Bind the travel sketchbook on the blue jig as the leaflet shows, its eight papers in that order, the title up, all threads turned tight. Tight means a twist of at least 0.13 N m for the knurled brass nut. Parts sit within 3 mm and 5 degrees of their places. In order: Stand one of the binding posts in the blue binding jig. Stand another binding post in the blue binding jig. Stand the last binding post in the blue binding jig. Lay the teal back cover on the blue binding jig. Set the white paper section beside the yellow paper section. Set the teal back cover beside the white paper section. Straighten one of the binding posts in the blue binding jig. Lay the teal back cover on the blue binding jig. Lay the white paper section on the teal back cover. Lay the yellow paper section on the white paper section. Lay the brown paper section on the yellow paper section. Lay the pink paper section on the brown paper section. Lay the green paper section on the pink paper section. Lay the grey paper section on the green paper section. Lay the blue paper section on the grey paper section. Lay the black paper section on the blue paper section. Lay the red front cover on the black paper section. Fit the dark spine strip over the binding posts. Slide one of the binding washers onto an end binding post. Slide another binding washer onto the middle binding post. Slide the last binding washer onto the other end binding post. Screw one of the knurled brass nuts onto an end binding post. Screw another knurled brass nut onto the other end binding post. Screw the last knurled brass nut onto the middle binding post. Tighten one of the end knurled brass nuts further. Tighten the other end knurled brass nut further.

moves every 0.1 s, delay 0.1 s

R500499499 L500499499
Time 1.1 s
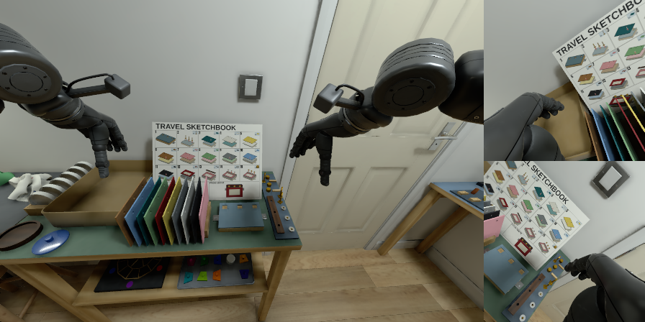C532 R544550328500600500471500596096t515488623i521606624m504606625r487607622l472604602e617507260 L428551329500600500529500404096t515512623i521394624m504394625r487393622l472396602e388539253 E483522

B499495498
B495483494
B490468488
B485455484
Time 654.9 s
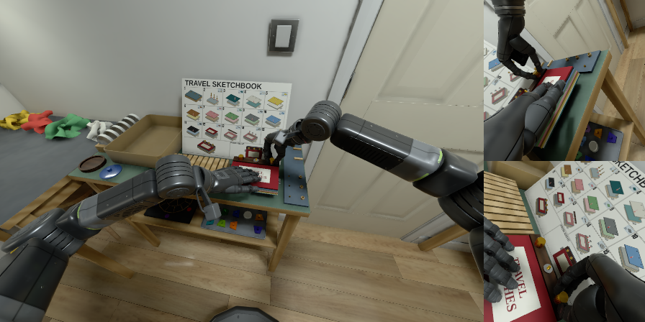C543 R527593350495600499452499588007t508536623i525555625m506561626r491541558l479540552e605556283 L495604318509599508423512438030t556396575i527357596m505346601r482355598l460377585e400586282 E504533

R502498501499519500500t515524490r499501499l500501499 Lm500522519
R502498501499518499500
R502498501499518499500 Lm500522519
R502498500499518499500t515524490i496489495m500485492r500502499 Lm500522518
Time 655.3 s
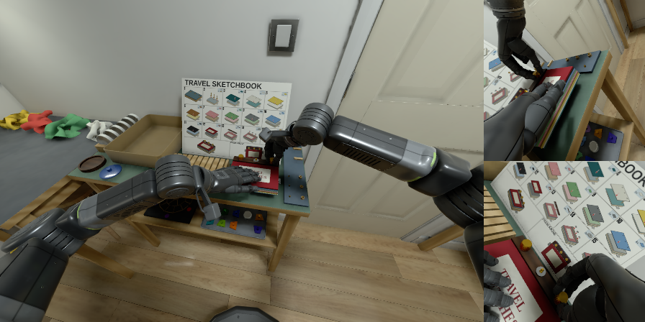C543 R527593350495600499475499597007t509536623i525555625m505560625r490542556l478541551e603555285 L495604318509599508423512438030t556396575i527357596m505346602r482355598l460377585e400585282 E504533

R502498500499519499500
R502498500499519499500 Lm500521517
R502499500499519499500
R502499500499519500500e488494506
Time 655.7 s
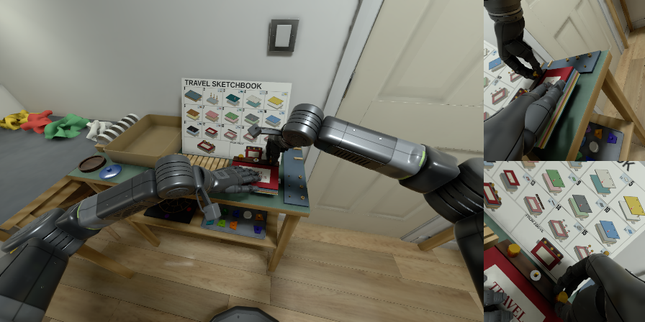C543 R527593350495600500498500600009t513535624i525556625m506560625r490543556l478542551e599555287 L495604318509599508423512438030t556396575i527357596m505347602r482355598l460377585e400585282 E504533

R503498500499517499500t505523490
R504498499499511499500t493516493m499486494
Rt492509496
Lm499521518
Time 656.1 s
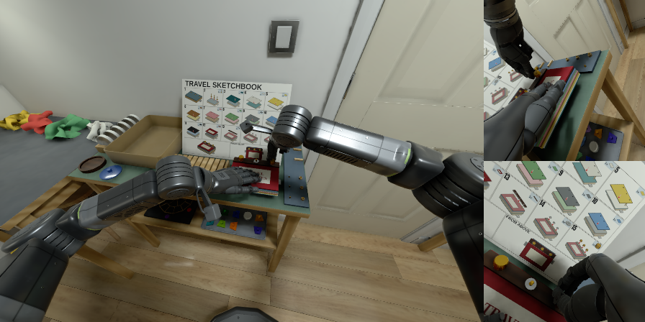C543 R527593350495600500519501598000t526549618i523554624m506558624r490543556l478542551e595554289 L495605318509599508422512438030t556396575i527357596m505347602r482355598l460377585e400586281 E504533

Rt493510496i498489496
R501499499500500500500 Lm499521518
hold
Ri498487494m501487494 Lm499521518
hold
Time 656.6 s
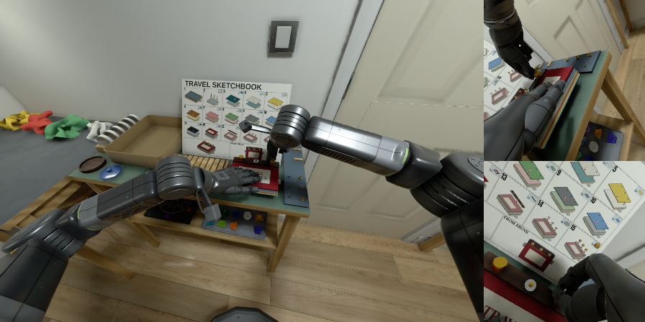C543 R526593351495600501520501598000t526550619i523556625m505557625r490543556l478542551e595554289 L495605318509599508422512438030t556396575i527357596m504347602r482355598l460377585e400586282 E504533

Rt493511495i498486494
R500499499500500500500i498486495
hold
Rm498487494
R500499498
Rt496510494i496487495
Rt495506496i497490496m499491495r500499501l500500501
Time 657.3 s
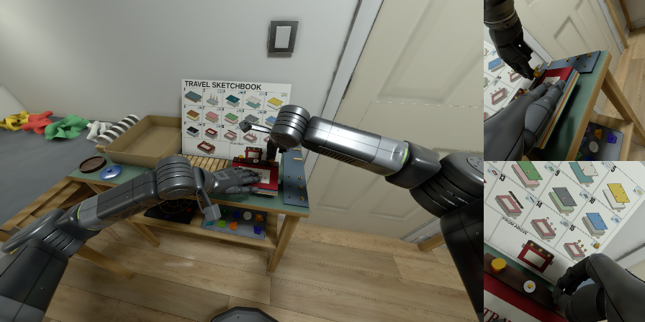C543 R526593351494600501520500598000t526549619i524556626m506556625r490543556l478542551e594554289 L495605318509599508422512438030t556396575i527357596m504347602r482355598l460377585e400586282 E504533

Rt493492500i499501499m500500498r500500503 Lm500521519
Rt491478504i500513502m500509500r500498508l501498504
Rt490475505i501516502m501512501r500498508l501498507
Rt490477505i500511501m501512501r500498506 Lm500521518
Rt490482503m500506501r500499503l500499504
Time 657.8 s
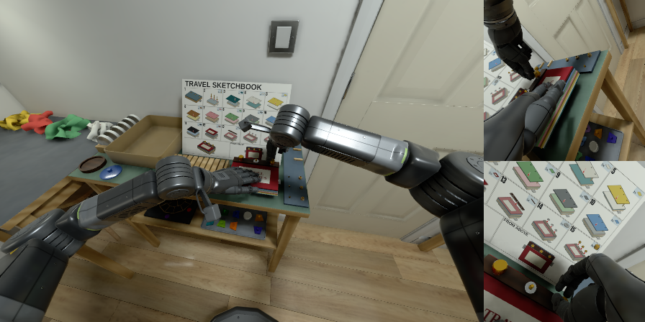C543 R526593351494600501520500598014t522536621i524566627m506563625r490541562l479540555e594554289 L495605318509599508422512438030t556396575i527357596m504346602r482355598l460377585e400586282 E504533

Rt496495501i500499499m500501500l500500502
Rt500501501i500497499r500500501
R501499498t502504500i500496499l500500501
R503499496499500499500t502510499i500493499m500497499r500500499l500500499
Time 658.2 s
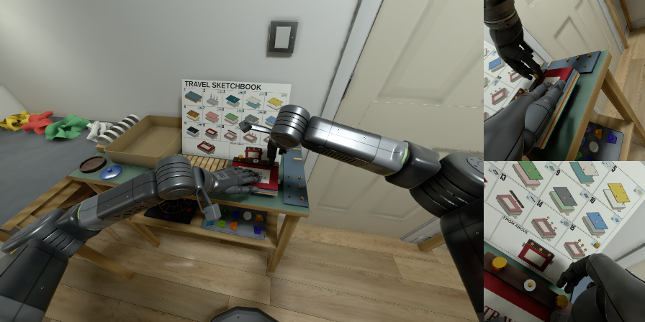C543 R526593351494600501520500598032t513522624i524569626m506568625r490540566l479539559e594554289 L495605319509599508423512438030t556396575i527357596m504347602r482355598l460377585e400586282 E504533

Rt501502500i500499500m500498500r500500501l500500501
Rt500503500i500498500m500498500r499500500l501500500 Lm501521518
R500500499500488500500t501508499i499496499m500495499r500500498l501500499
R500500499501469500500t500499500i500500499m500500501r500499500l501500500
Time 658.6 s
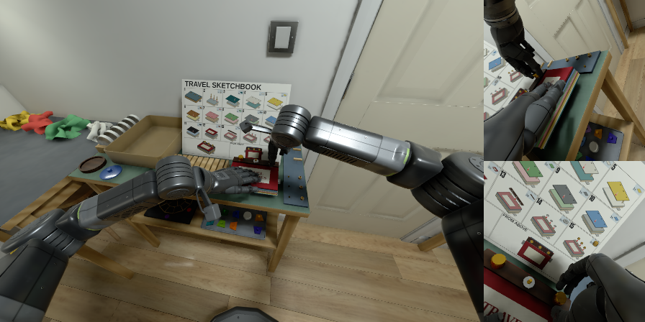C543 R527593350495600500520501598023t515527624i524565626m506566625r490540566l479539559e595554289 L495605319509599508423512438030t556396575i527357596m504347602r482355598l460377585e400586282 E504533

R502500499502454500500t500505499i500498499m500497499r500500499l500500499
R502499499503447500500t499497501i501503501m500502501r500500501l500500501 Lm500521517
R501499500503446501500i500502501e518506488
R500499500502448501500r500500501
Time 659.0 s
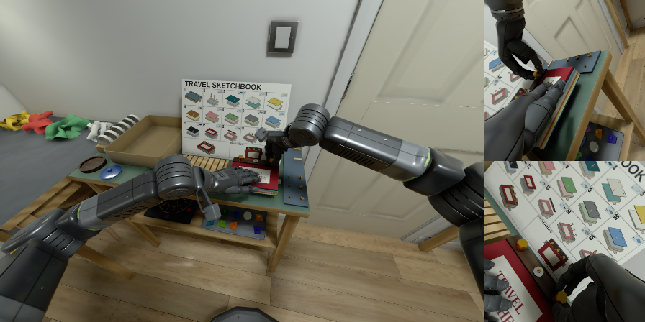C543 R527593350496600499471500596018t515531623i524563625m506563625r490540565l479539559e603556285 L495605319509599508423512438030t556396575i527357596m504347602r482355598l460377585e400586282 E504533

R501499501502449501500
R500499500503449501500
R500499500503449501500 Lm501521518
R500499500503447501500
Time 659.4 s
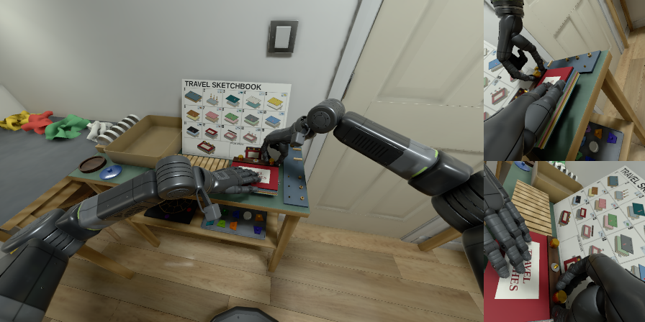C543 R528593350496600499418497557022t515529624i523565626m506565625r490540566l479539559e603559284 L495605319508599508423512438030t556396575i527357596m504347602r482355598l460377585e400586282 E504533

R499499500502455501500
R499500499502472501500
hold
R501499499
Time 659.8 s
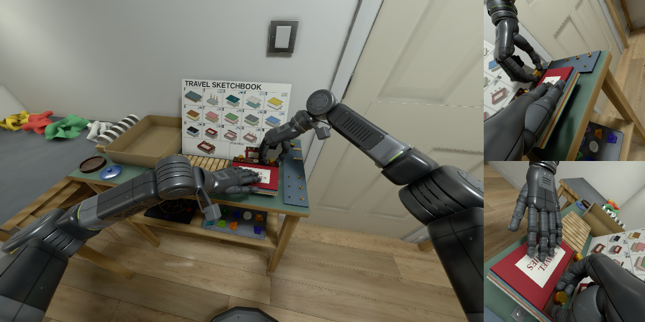C543 R527593350495600499400495503022t515529624i523565626m506565626r490540566l479539559e593561289 L495605319509599508423512438030t556396575i527357596m505347602r482355598l460377585e400586282 E504533

hold
hold
Lm500521519
Rt500505500i500494500m500495500
hold
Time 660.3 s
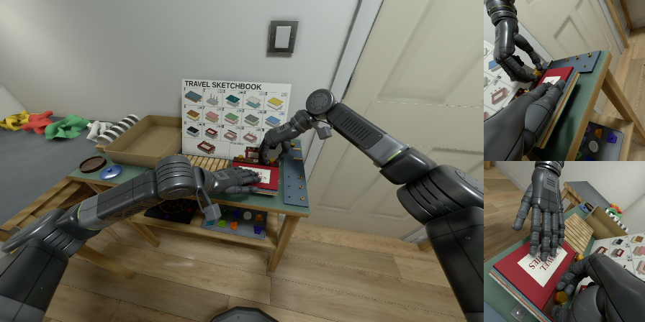C543 R527593350495600500400495502021t515529624i523565626m506565626r490540566l479539559e593561289 L495605319508599508423512438030t556396575i527357596m504346602r482355598l460377585e400586282 E504533

Rt500505500i500494500m500494500
Rt500502500i500498499m500494499 Lm500520518
Rt501507498i499495498m500496498r500500499
Rt502516495i499491497m499493496r500500497l500500498 Lm500520517
Rt502517494 Lm500519517
